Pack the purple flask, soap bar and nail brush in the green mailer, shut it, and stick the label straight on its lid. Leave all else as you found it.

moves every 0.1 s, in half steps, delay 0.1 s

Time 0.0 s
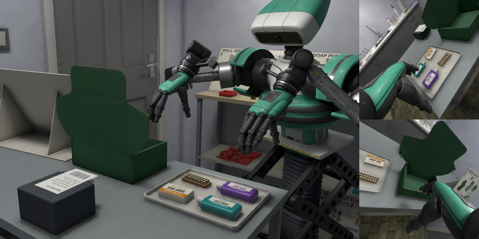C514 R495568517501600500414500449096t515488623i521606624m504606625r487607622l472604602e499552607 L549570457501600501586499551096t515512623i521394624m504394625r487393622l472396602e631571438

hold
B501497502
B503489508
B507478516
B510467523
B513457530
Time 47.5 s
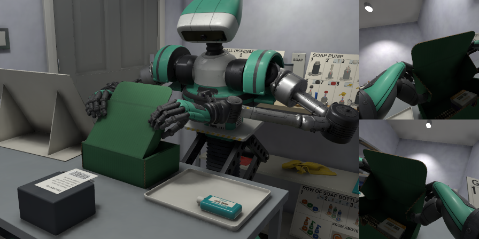C514 R447570509515562423470429437049t516514625i521579625m504578625r488579622l472581609e429575643 L487570482423562486549571550049t516485625i522420625m504421625r488421621l473419609e621567501

R493512504529484499500e468430496 L503514495511516474500t500500499i499503500
R490506506533484500500e467424492 L506508493512516470500i499504500
R490502506534486502500e473432483 L508504494509514465500
R495502505536486505500e480450474 L507502498507514463500
R499500504537488507500t500502499 L506502500505512462500i499504500
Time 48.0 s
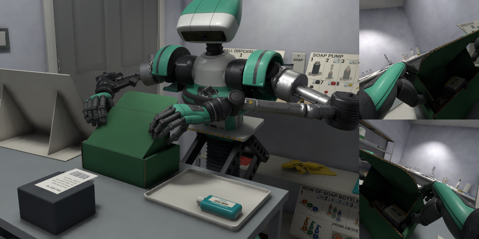C514 R445573511522580444480448417050t515514625i521579625m504579625r488579622l472581609e422559639 L489573482440580501571552548050t515486624i521421626m504421625r488421621l473419609e619555496

R501502504539490510500i500498500 L503504503503510462500t500498501
R503502505539492510500 L501504502503508462500m500501501
R503504503538494512500 L501504504502506459500t500499500m500501500
R504504501538496512500t499499501 L501506504502504459500
R506506501536498513500m500498500 L499506506501500461500t500501500
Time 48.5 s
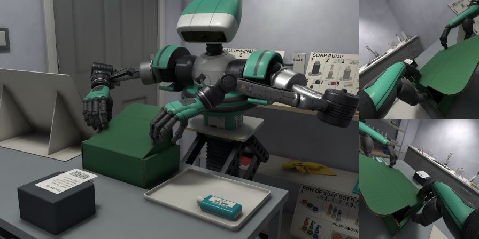C514 R446575513517596476491477403048t515516624i521578625m504580625r488579622l472581609e420555626 L491575482471596507587523543047t515484624i520423626m504421625r488421621l473419609e607553490

R508508500536500513500 L499508506501500461500e437486478
R509508498536500513500i500501500 L496508507499500463500
R508506500531500510500m500497500 L496506507499500469500i501500499
R506506501521500507500 L497504505499500477500
R502502500511500505500m501497500 Li501499500
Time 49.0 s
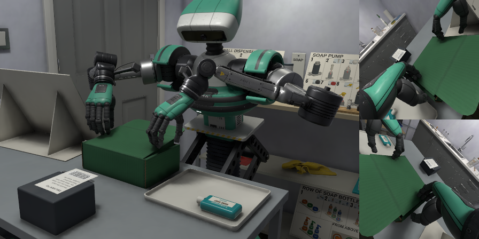C514 R447577514507600505492505400048t515515625i521578625m504579625r488579622l472581609e420552613 L491577484502600509590495543047t515485625i521424625m504422625r488421621l473419609e593551485

R502502500 L500500502499500496500i500498501
hold
Lm500499500
Li500498500
R502498500500502500500t500497500i500504500m500503500r500503500l500504500 L500500500500502500500
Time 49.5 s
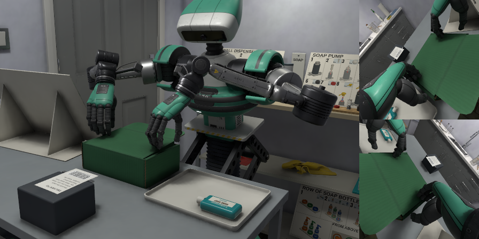C514 R447577514506600508492508401048t515515625i521578625m505577625r488579622l472581609e420551611 L491577484505600508590492543048t515485625i521423626m504421625r488421621l473419609e592550485

R510490500500504500500t500491500i500509500m499510500r500509500l500509500 L500500498500508502500
R523484499498508500500t500486499i500514500m499518499r500514500l501509499 L501500496498514501500
R536488497498512501500t500488500i500511500m500514500r500512500l501507498 L501500496498520501500
R545496495497514503500m500507500l500505498 L499500496498522501500
R549500496497516503500i500502500l499506498 L500500494498522500500
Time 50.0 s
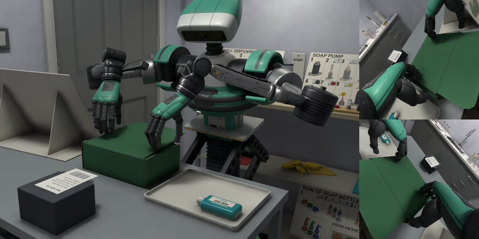C514 R454575513505600506484507402079t515500625i521593625m504595625r488594622l473591608e421551609 L491577483505600506595493530049t515485625i521421626m504421625r488421621l473419609e593551485

R549500496497516503500 L500500494498522500500
R549500496497516503500 L499500496498522501500i500500499
R549500494497516503500 L501502494498522501500
R549500494497516503500 L501500494496524501500
R551502494497516503500 L501500494496524501500
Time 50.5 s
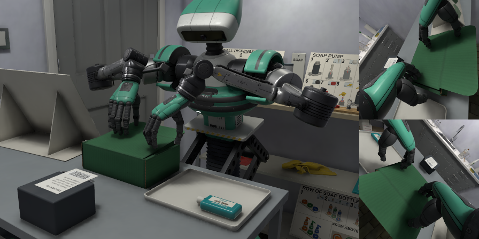C514 R466575512503600503469503405080t515500625i521594625m504595625r488595622l472596607e423550600 L491577482505600502599495511049t515485625i521421625m504421625r488421621l473419609e593552486

R551500494497516503500 L499500496498522501500i500500501
R551502494497516503500 L499500496498522501500i500501501
R549502492497516503500t501500499 L501500496498520500500
R543506492497514503500 L498496491498518501500
R526512494498508501500t501499500 L490484483501516504500
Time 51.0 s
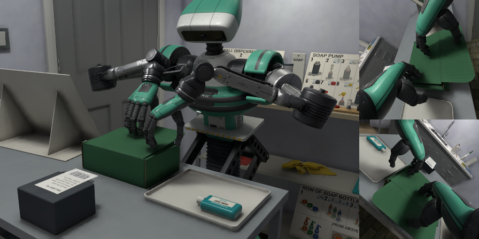C514 R479576510500600500456500410080t514500624i521594625m504595625r488595622l472596607e428549589 L491577480504600499600496492049t515485625i521422626m504421625r488421621l473419609e592553485

R511518497 L476474473500518506500
R502522499t502500500 L449474473500522506500
R500522500498500501500 L427484480500526506500e421490495
R500518502495500503500t501500500 L417496487501526502500
R501516504491500504500t499500500m500500501 L414502491500524500500
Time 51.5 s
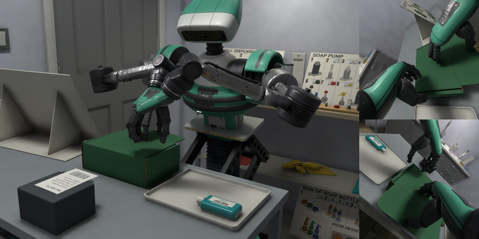C514 R480579510499600497455497411080t516499624i521594625m504594624r488595622l472596607e428551589 L477573474500600500596500472048t515485625i521422626m504421625r488421621l473419609e576551484

R501518504488500507500 L411506492498522500500
R501520504485500509500 L409506492498522501500
R500522502484500508500 L413510493498522501500
R500524502484500508500m501500501 L423518495498518501500
R500524502484500508500t500500501 L451538500498512500500
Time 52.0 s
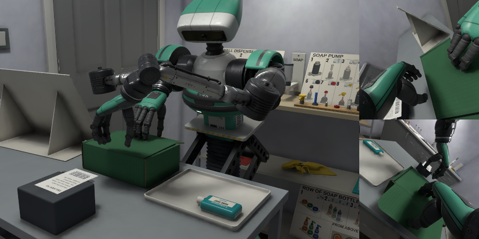C514 R480581510491598481455479413080t515499624i521594625m504594625r488595622l472596607e427552591 L455575473500600500588500453048t515485625i521422626m504421625r488421621l473419609e549547491

R500524502485500509500m501501501 L479554503
R500526500485500509500 L499556504500502502500
R498526500485498509500 L507544506500500502500
R498526500484498508500 L508528508
R499524498486500507500i500499500e497500505 L508514510
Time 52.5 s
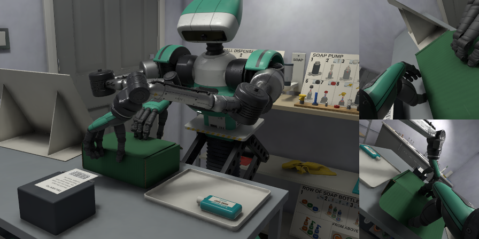C514 R480583510483592465458461418079t514500625i521594625m504595625r488595622l472596607e427555594 L454586475499600499587500451048t515485625i521422626m504421625r488421621l473419609e549553492

R499522498490500506500t501504500i500496500m500497500e496478499 L504504507
R497520497493500504500t501509501i500493501m500495501e497470497
Rt502512501i500493501e498482500
Rt502509501i500494501m500495501 Lt503499500
Rt502507500i500495500 Lt504499500i501500500
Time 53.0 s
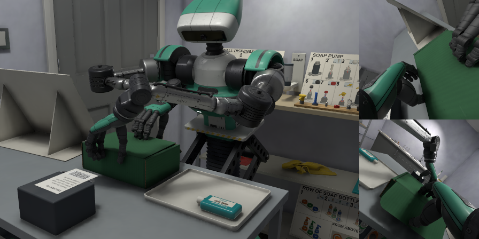C514 R480584510480589458460454421077t514502625i521593625m504596625r488595622l472596607e426550593 L454587475499600499587500452048t513484624i520422625m504421625r488421621l473419609e550553491

Lt505500500
R497516497i500496501m500496500 Lt505500500i502500500
R498516500502500500500t502501501i500501501m500500501r500504500l500503499e499482498
R500518502500500502500t502492500i500504501m500506501r500508500l500506497e500464494 Lt506500500
R499518504498500501500t502488499i500510499m500508500r500508500l500507496e502456490
R499518504498500501500t501487498m500508500r500506499e502458490 Lt506501500e505498497
R500514502498500501500t501490497i500505498m500505499l499504498e507458487
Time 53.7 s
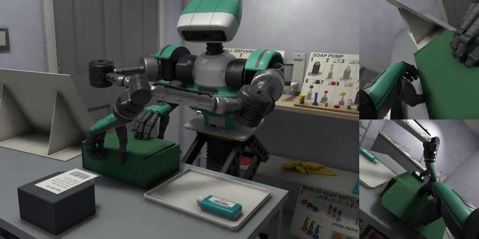C514 R481586511479587456460452422095t515494624i521603625m504603625r487603622l473600605e426542591 L454587475499600499587500451048t514484624i521421625m504421625r488421621l473419609e550553491

R500508502495502503500t500495498m500502500r500502500e507456487
R499508504495502503500e512456484
Rt499501500i500499501e511456488
R500504502498500501500m500499501e511458490 Lt504500501
R498502500496500501500t500503501m500498501e513462489 Lt503500501
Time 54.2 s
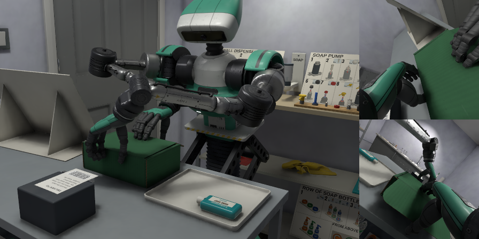C514 R481587511477585453461448424096t516485622i521607624m504608625r487606622l472603603e429531588 L454587475499600499587500451048t516485624i522422625m504421625r488421621l473419609e550553491

R498502500498500501500t500504501i500498500m500497501e508480494
Rt500505501i500498500m499497500
Rt500506502i500497501m499496501
Rt499506501i500496501 Lt502500500i500500499
Rt499507502i500495502m500496501
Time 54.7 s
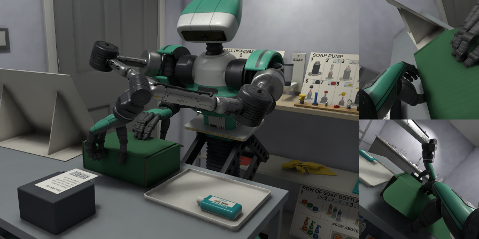C514 R481588511476584451462446425096t515489622i521605624m504607625r487606622l472603603e430528587 L454587475499600499587500451048t516485625i522422625m504421625r488421621l473419609e550553491

Ri500494502 Li499500500
Ri500493502m500495500
Rt500506501i500492502
Rt500505501i500492502m500495500 Lt502499500
Rt499505501i500491502
Ri500490503m500495501
Ri500490503
Ri499489503
Ri499489503 Lt502499499
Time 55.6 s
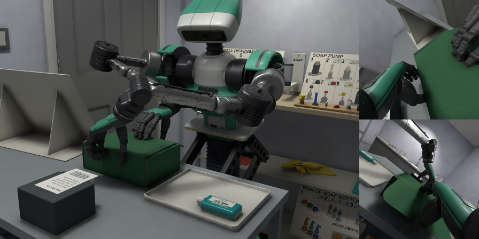C514 R481587512476584451462445426096t516490623i521603625m504605625r487606622l472603603e430528587 L454587476499600499587500451048t515485625i521422625m504421625r488421621l473419609e550553491

hold
Ri500489502 Li501499500
R499502498498500500500i500490502e510480492 L500502502
R496496499493500502500i500491502m500497501e527444484 L501502504
R492490498488500507500e543420478 Lt501500501
R487484493485500509500i500492502m500499500e550414480 Lt502500501i500500501
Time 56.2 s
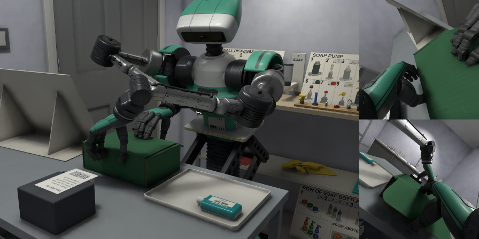C514 R481587512474580447463441428096t516489623i521599626m504602626r487606622l472603603e435519584 L454587476499600500587500451048t515484624i521421625m504421625r488421621l473419609e550553490

R483476485488500507500t498504501m500502499e544426490 L501500504
R480478481i499495501m500503499e519460505
R478476474502502499500e501476519 Li502501500
R476478471509502496500t498506501i499497500m500502500
R479478470516500492500t497506501m500501500 Lt505500500i503502499
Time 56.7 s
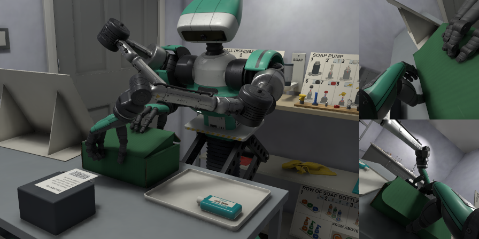C514 R477581508473578444464438430096t516488623i521601626m504604625r487606622l472603603e440507586 L454587476499600499588500452049t513485624i520421626m504421625r488421621l473419609e550553491

R479476470521500489500
R480476472526500488500i500491502
R483478477526500488500t497504501 Lt505500501
R487482478526500486500i500488503
R487486478526500486500
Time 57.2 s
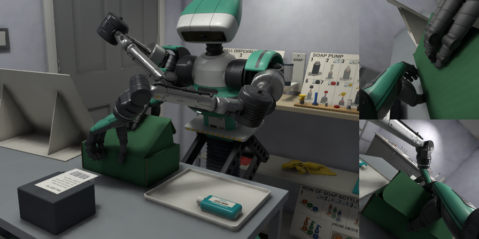C514 R473575502480589460459455421096t515489623i520603625m504605625r487606622l472603603e439502593 L454587476499600499588500452048t515485625i521422625m504421625r488421621l473419609e550553491

R483492475526498486500t498505501i500487503 Lt504500500
R482498473526498486500i500488503 Li502501501
R484504473526498488500
R487508478521498489500
R491508487515500491500t499503500 Lt503499500i501501500
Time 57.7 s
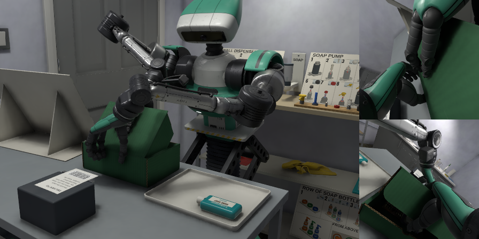C514 R470574496489597477456475414096t514491623i520601626m504605625r487606622l472603603e439501594 L454587476499600499587500452049t516486625i522421626m504421625r488421621l473419609e550553491

R497508495i501489502
Rt500502500 Lt502498500i500501500
Rt500502501
Rt500502501
R502506500504498499500i500490502 Lt501498499i500501499
Rt500504501
hold
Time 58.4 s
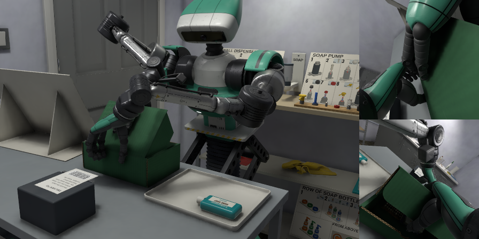C514 R469574496490597479456477413096t515491623i521600626m504605625r487606622l472603603e439502593 L454587476499600499587500451048t516485624i522422625m504421625r488421621l473419609e551553491

Rt500503501 Lt500499500
hold
Li499500500
hold
Lt500500501
hold
Li501499501
hold
R500508500507500496500
R502508500512500493500
R501508502512498493500
Li501501500
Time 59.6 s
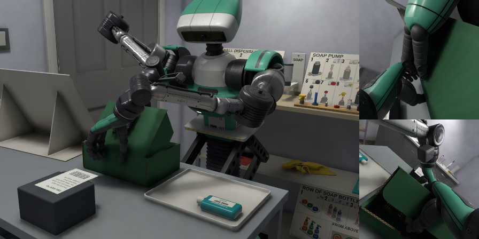C514 R469574496492598482455480413096t515490623i521600626m504605625r487606622l472603603e439502593 L454587476499600500587500451048t515485625i521421626m504421625r488421621l473419609e551553491

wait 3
Ri501490502 Lt501500499
Li500501499
hold
hold
R502508500
hold
Ri500490502
Lt501501501i501499501
hold
hold
R501512504502498500500
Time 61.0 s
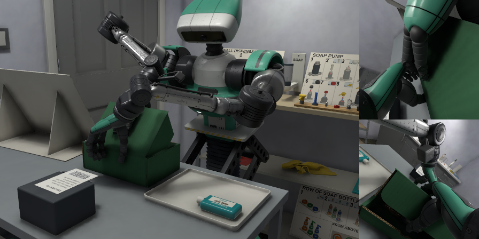C514 R469574496493598483455481412096t516489623i521600626m504605625r487606622l472603603e439502594 L454587476499600500587500451049t515485625i521421626m504421625r488421621l473419609e551553491

R500514506502496500500e500498502
R502516509502496500500
R502516509504496499500t498504500
R502518507 Li500501500
R503516505507498498500
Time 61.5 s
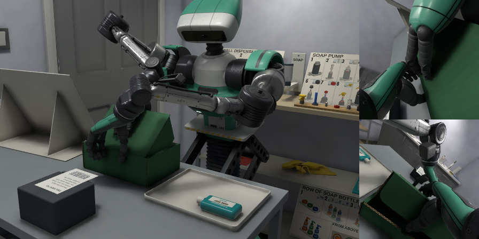C514 R470576497492598481458479412096t516490623i521600626m504605625r487606622l472603603e439501594 L454587476499600500587500451049t515485625i521421626m504421625r488421621l473419609e551553491

R504516507509500496500t498504501
R505518505511500497500
R503512505511500497500i499491502 Li500501499
R503514505512498495500t500505501
Ri499491502
